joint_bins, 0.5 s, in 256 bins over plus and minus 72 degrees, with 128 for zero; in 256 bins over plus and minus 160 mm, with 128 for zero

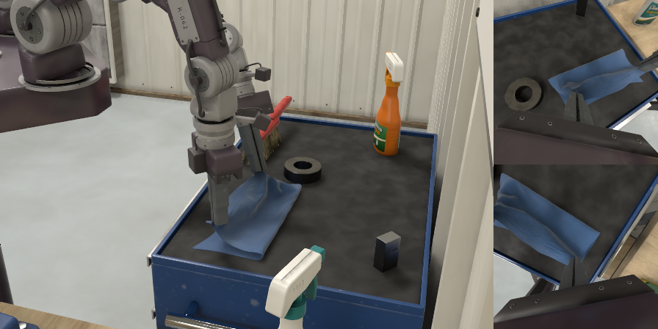R joints 58 44 117 4 18 -58, 248 -474 62, 3 0 -100, -6 -100 0, 2. L joints -50 77 45 27 37 -53, 400 -336 62, 4 -47 -88, -100 -8 0, 3. Torso joints 861. Camera -131 -1294 626, 41 79 -46, 89 -47 0

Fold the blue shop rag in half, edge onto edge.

127 139 129 121 118 135 9 127 131 133 128 123 127 14 128
